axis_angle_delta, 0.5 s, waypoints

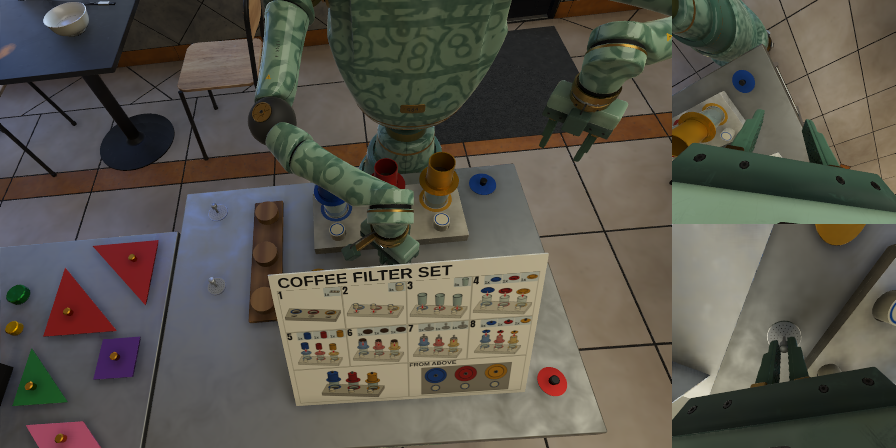R 526 -60 41, 0 0 -100, -68 -73 0, 12. L 360 265 203, -1 0 -100, 54 84 -1, 54. Base. Camera 912 -77 838, -51 -11 -85, -6 99 -9

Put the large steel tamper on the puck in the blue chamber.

right position: -7.1 -5.7 15.7; rotation: 0.18 -0.79 -0.58 0.1; gripper: 0.7
left position: 0.0 0.0 0.0
base: 0.0 0.0 0.0
